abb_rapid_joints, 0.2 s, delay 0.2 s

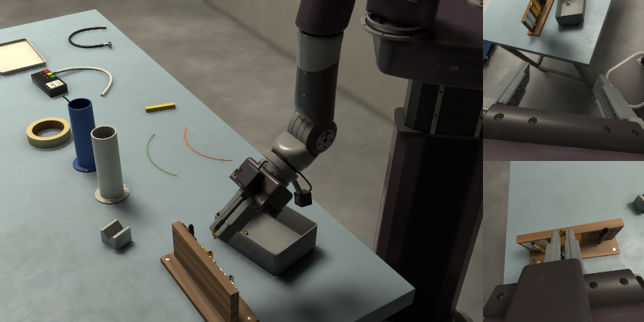R joints 35 26 84 70 15 -53 1, 372 -466 132, 51 -61 -61, -78 -63 -1, 8. L joints -7 44 10 103 65 55 -5, 418 -23 282, -18 -72 -67, -71 57 -42, 94. Torso joints 911. Camera 1157 -353 839, -81 -8 -58, -11 99 1
T_ROB_R: MoveAbsJ [35.3,26.4,84.0,69.7,15.1,-52.8,0.7], vmax, fine, tool0;
T_ROB_R: g_MoveTo 8.4;
T_ROB_L: MoveAbsJ [-7.2,43.5,9.8,102.9,64.8,54.5,-5.4], vmax, fine, tool0;
T_ROB_L: g_MoveTo 94.0;
Set_torso [911.3];

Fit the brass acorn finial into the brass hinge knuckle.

T_ROB_R: MoveAbsJ [35.8,28.6,83.2,67.9,15.4,-51.9,0.5], vmax, fine, tool0;
T_ROB_R: g_MoveTo 0.5;
T_ROB_L: MoveAbsJ [-7.2,43.6,9.8,102.8,64.8,54.6,-5.2], vmax, fine, tool0;
